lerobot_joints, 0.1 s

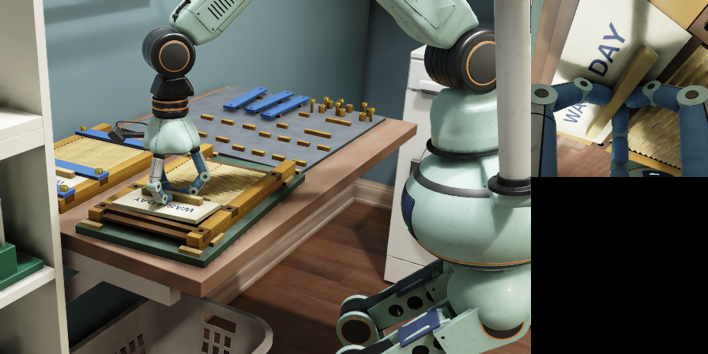R joints -28 34 90 -3 47 136, 451 270 50, -3 4 -100, -27 -96 -3, 14, tips 0 -17 132, 11 8 131, -12 7 131. Torso joints 186. Base. Camera 148 1351 550, 12 -92 -38, -99 -15 4
{"j1.pos": -28.4, "j2.pos": 34.5, "j3.pos": 90.1, "j4.pos": -3.3, "j5.pos": 46.7, "j6.pos": 136.1, "grip.pos": 10, "thumb_x.pos": 0.0, "thumb_y.pos": -17.4, "thumb_z.pos": 132.1, "index_x.pos": 11.1, "index_y.pos": 7.5, "index_z.pos": 131.4, "middle_x.pos": -11.5, "middle_y.pos": 7.4, "middle_z.pos": 131.4, "t1.pos": 185.6, "forward.pos": 0.0, "left.pos": 0.0, "turn_left.pos": 0.0}

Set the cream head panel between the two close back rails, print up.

{"j1.pos": -29.2, "j2.pos": 35.3, "j3.pos": 89.4, "j4.pos": -5.7, "j5.pos": 47.3, "j6.pos": 138.6, "grip.pos": 7, "thumb_x.pos": 0.0, "thumb_y.pos": -13.5, "thumb_z.pos": 130.4, "index_x.pos": 11.8, "index_y.pos": 4.6, "index_z.pos": 131.1, "middle_x.pos": -12.0, "middle_y.pos": 4.7, "middle_z.pos": 131.0, "t1.pos": 185.6, "forward.pos": 0.0, "left.pos": -0.1, "turn_left.pos": 0.0}
